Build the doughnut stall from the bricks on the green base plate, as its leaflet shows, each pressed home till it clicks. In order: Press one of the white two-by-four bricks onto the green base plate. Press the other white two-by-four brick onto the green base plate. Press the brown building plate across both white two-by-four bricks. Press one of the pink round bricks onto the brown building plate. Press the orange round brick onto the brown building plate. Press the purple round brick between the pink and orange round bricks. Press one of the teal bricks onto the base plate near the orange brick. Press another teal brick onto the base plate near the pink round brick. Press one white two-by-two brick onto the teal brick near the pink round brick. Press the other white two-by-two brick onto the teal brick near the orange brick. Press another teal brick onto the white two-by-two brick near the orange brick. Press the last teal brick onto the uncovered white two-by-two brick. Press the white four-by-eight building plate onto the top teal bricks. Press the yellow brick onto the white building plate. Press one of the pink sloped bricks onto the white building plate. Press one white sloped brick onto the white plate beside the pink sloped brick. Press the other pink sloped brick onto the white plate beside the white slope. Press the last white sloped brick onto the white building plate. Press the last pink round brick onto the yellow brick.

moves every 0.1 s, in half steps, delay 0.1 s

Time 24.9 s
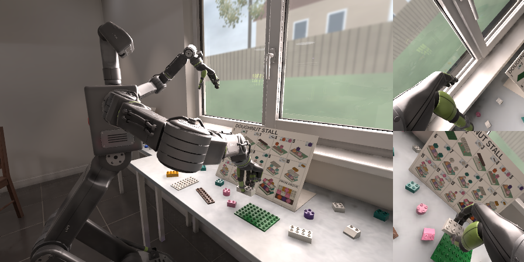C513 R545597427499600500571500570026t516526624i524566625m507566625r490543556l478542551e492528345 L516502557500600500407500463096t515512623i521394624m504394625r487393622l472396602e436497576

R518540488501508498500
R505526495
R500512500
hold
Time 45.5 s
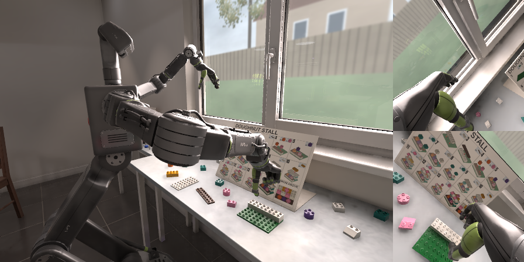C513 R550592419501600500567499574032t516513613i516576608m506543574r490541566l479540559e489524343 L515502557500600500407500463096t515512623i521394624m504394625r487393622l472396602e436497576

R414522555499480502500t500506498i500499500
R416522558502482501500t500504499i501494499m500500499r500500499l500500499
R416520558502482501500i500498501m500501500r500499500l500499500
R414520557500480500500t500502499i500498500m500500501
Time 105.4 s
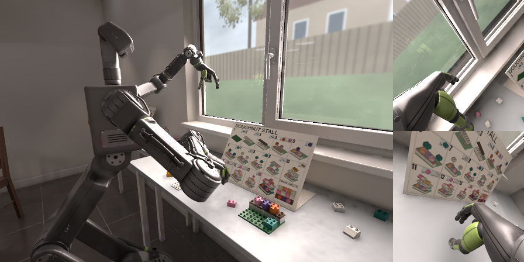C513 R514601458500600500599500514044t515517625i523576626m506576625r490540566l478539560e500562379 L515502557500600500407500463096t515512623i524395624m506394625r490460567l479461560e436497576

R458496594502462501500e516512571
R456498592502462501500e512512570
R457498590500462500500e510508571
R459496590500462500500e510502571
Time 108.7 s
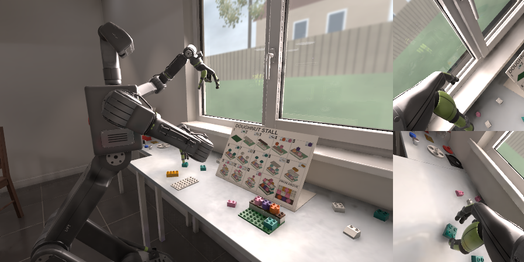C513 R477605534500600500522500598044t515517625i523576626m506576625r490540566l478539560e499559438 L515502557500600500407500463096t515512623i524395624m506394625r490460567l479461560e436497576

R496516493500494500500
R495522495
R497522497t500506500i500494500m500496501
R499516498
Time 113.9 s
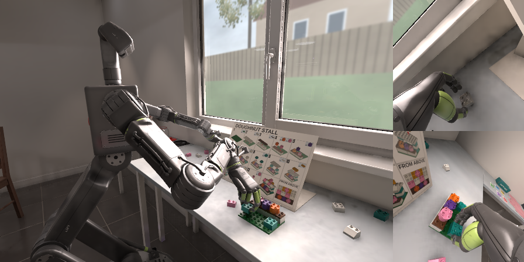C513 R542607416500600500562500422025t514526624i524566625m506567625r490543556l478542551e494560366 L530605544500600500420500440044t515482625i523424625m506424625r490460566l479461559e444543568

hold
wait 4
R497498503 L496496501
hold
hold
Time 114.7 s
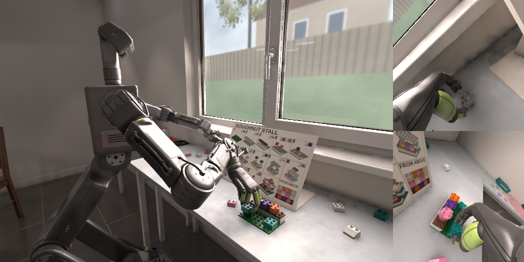C513 R542607417500600500562500422025t514526624i524566625m507567625r490543556l478542551e494560366 L529605544500600500420500440044t515482625i523424625m506424625r490460566l479461559e444543568

hold
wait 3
R498500499501504498500t506533487
R498504499501508496500
R498506499
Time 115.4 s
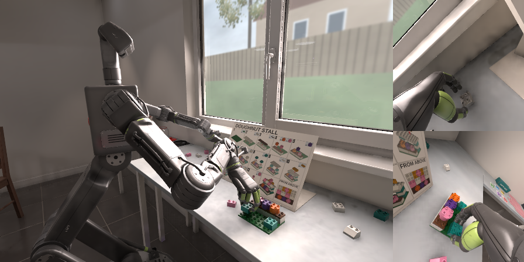C513 R542607417501600500561500421025t515526624i524566625m507567625r490543556l478542551e494561367 L529605544500600500420500440044t515482625i523424625m506424625r490460566l479461559e444543568

R498506499
R499504496
R501502496
R502500501
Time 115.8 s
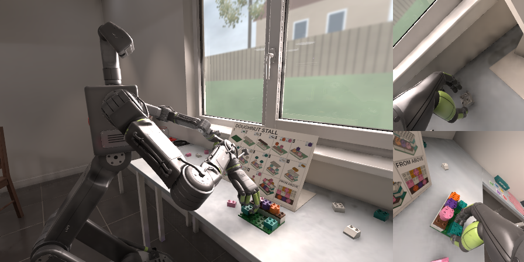C513 R542609416501600501560500420025t515526624i524566625m507566625r490543556l478542551e494561367 L529605544500600500420500440044t515482625i523424625m506424625r490460566l479461559e444543568

R500500506
R496500507
R490498506
R488500499
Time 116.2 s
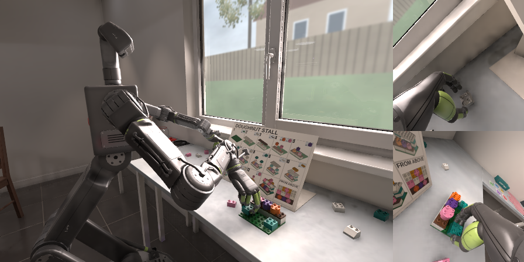C513 R542609417501600501560500420025t515526624i524566625m507566625r490543556l478542551e494562367 L529605544500600500420500440044t515482625i523424625m506424625r490460566l479461559e444543568

R492500492
R498508491
R501516496499500502500
R501516498
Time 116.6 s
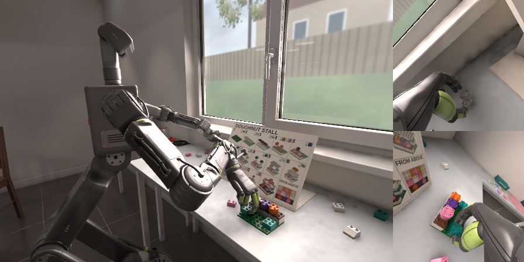C513 R541609416502600501560500420025t515526624i524566625m507566625r490543556l478542551e493562367 L529605544500600500420500440044t515482625i523424625m506424625r490460566l479461559e444543568

R501514498
R501514498
Rm499487496
hold
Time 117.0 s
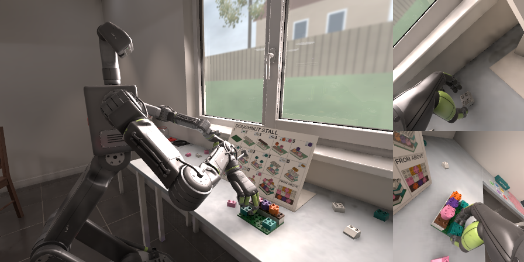C513 R541610416501600501560500420025t515525624i524565625m507566625r490543556l478542551e493562367 L529605544500600500420500440044t515482625i523424625m506424625r490460566l479461559e444543568

hold
R499506498499500502500t503518496i499491498m499493498 L504508495
R498500499t501500500i500499500m500500499 L504518493499500502500
R500498500t500498500i500502500m500502500 L502524494
R498496499t500496500i500504500m500504500 L498522499t500493500i500504500m500505500
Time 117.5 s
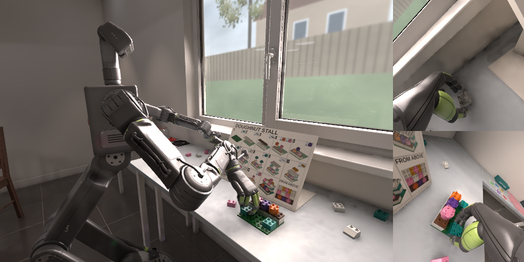C513 R541610416500600500560500420028t515523624i524566625m506566625r490543556l478542551e493562367 L530607543499600500420499440044t515482625i523424625m506424625r490460566l479461559e445544567

R498484501t500494499i500508499m500508500r500499502l500499501 L496514501
R498470501t500495500i500508500m500507500r500497503l501497503 L498506499t500493500i500504500
R498470499t500498500i500505500m500504500r500498506l500498504 L498502499t500495500i500504500m500505500
R498480499l501498506 Lt500495500i500504500m500505500
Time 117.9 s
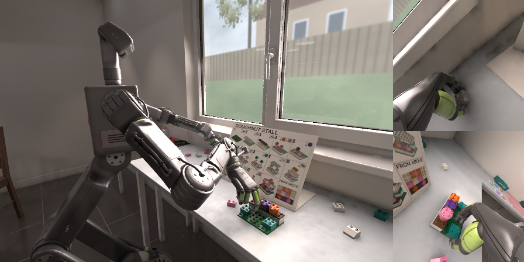C513 R541606416500600500560500420041t515518624i524574625m507574625r490541558l478540553e494561367 L530611543499600500420499439032t515475625i523428625m506429625r490460566l479461559e445546566

R498488499t500502500r500500503 Lt500495500i500504500m500502500
Rr500500502l501500504 Lt500500499i500504500m500499500
Rr500500502l500500502 Lt501488497i500504499m500506498r500500499l500500499
Rr500500502l500500502 Lt502476492i499510497m500512496r500500497l500500497
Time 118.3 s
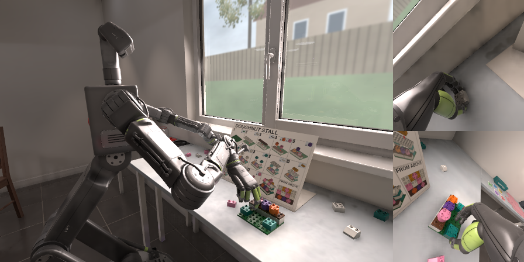C513 R541604416500600500560500420040t515519624i524575625m507574625r490540563l479539558e494561367 L530611543499600500420500440030t515475625i523431626m506430625r490460566l479461559e445546566

Rr500500502 Lt504466487i498514496m500517494l501500497
Rr500500502 Li498515496r500500497
R498496499 L498496499r500500497l501499498
R503484490500496500500e503484488 L498484499t503469488r500500497l501499498
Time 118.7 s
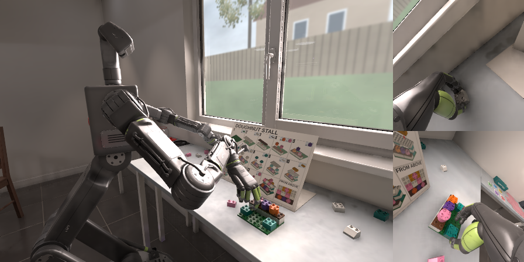C513 R541604416500600500560500420040t515519624i524575625m507574625r490540565l478539560e494561367 L530611543499600500420499440026t515472624i523431625m507431625r490460563l479461556e444546566

R509472475502492499500e500470469 L496468499r500500497l500500498
R517474447506484500500 L489454489500512500500r500500497l500500498
R520482427506476500500 L479448478499524502500e485472523
R515470438500484500500 L473450470499532502500r500499497l500499498e483468524
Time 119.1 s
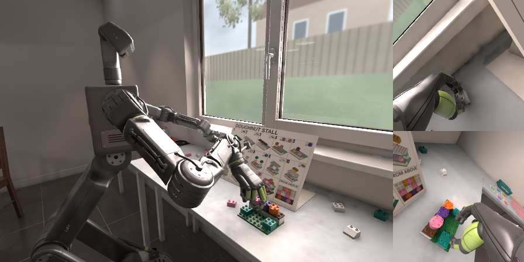C513 R545600406500600503569502427040t515519624i524575625m507574625r490540566l478539560e491551355 L528602541499600500415499447026t515472624i523431625m507431625r491460559l479460553e443541569

R507460467494494500500 L470460467498534501500
R505476489494500500500 L470470467498536501500
R501502496 L472474465498538501500r499499499l500499499
L473476462499538502500
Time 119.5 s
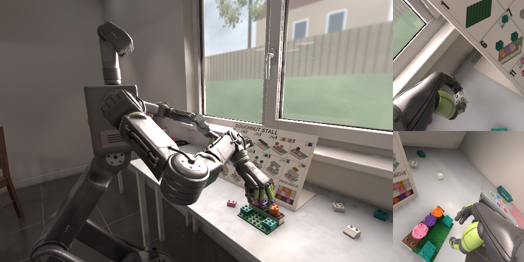C513 R546595401500600500570500429040t515519624i524575625m507574625r490540566l478539560e491548352 L522596534498600500405498468026t515472624i523431625m507431625r491459557l479459552e439538573

R498502499 L474478460500538500500
L474480458500538500500r500498499
L476482458498536499500
L480484459498536499500e501486502
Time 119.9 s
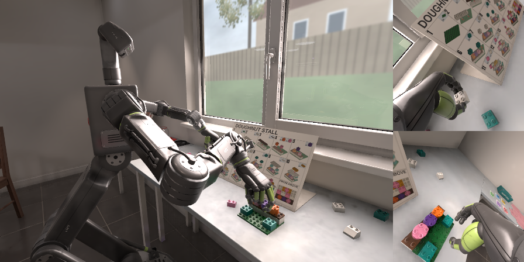C513 R546596401500600500570500429040t515519624i524575625m507574625r490540566l478539560e490548352 L517592525498600500400498496026t515472624i523431625m507431625r490458556l478458551e436535575

L483486456500538500500e506484502
R498498499 L484488454500538500500
L486492453500536500500
L490494454498536499500
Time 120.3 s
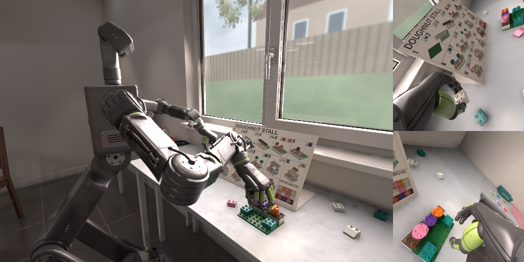C513 R547596401500600500570500429040t515519624i524575625m507574625r490540566l478539560e490548352 L514589515498600501403498524026t515472624i523431625m507431625r490457556l478458551e437533575

L492496452498538499500
L494496455498538499500
L496498455499536498500
L498500456499536498500
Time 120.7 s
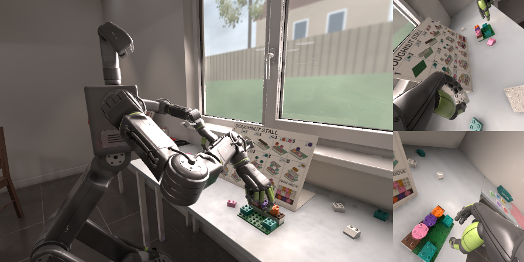C513 R547596401500600500570500429040t515519624i524575625m507574625r490540566l478539560e490548352 L513589504499600501415499553026t515472624i523431625m507431625r490457556l478458551e442532573

L498500456500538500500
L499500458500538500500
L500502461498538499500
L502504461498538499500e529498479
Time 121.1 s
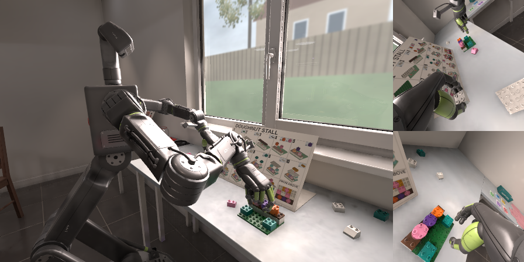C513 R547596401500600500570500429040t515519624i524575625m507574625r490540566l478539560e490548352 L513589494499600501434499575026t515472624i523431625m507431625r490457556l478458551e448532569

L502506463499536498500
L504510464501536498500m498517493
L503514466500536500500
L504518470498532499500
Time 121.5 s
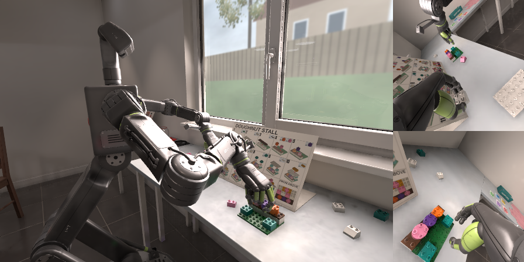C513 R546596401500600500570500429040t515519624i524575625m507574625r490540566l478539560e490548352 L514591487500600501454500589026t515472624i523431625m506431625r490457556l478458551e453533564

L502522478498524499500
L499522487500514500500
L497518495500508500500
L498510499
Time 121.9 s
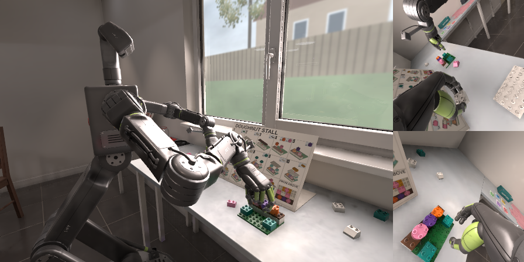C513 R547596401500600500570500429040t515519624i524575625m507574625r490540566l478539560e490548352 L515596483500600500468500595026t515472624i523431625m505432625r490457556l478458551e457537559

L498502501
hold
L498498501
hold
B499497502
B498490507
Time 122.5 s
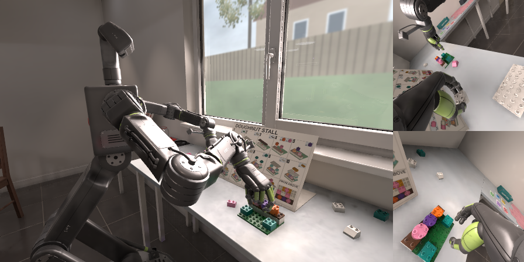C513 R547596401500600500570500429040t515519624i524575625m507574625r490540566l478539560e491548352 L515597483500600500469500595026t515472624i523431625m505432625r490457556l478458551e457538558

B497483512
B496476516
B495470520
B494464524
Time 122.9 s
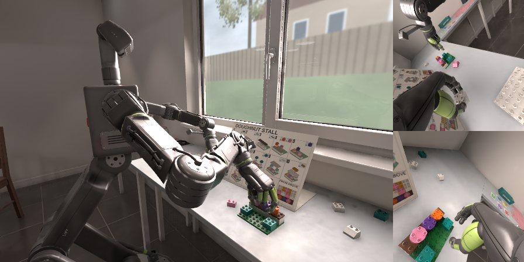C513 R550596399500600500573500432040t515519624i524575625m507574625r490540566l478539560e497548346 L515597479500600499465500594026t515472624i523431625m505432625r490457556l478458551e454538550

B493458528
B492453532
B492449535
B492445537
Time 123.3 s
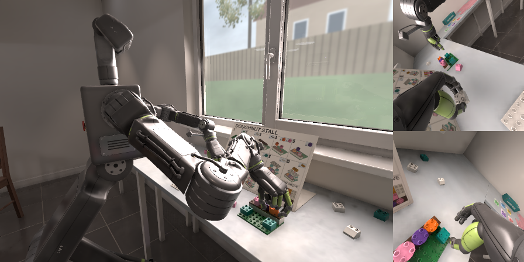C513 R559596392500600500579500438040t515519624i524575625m507574625r490540566l478539560e512548335 L517597469500600500457500590026t515472624i523431625m505432625r490457556l478458551e449538534

Lt502470488i499516495 B491442540
B490439542
B490437543
B491436543
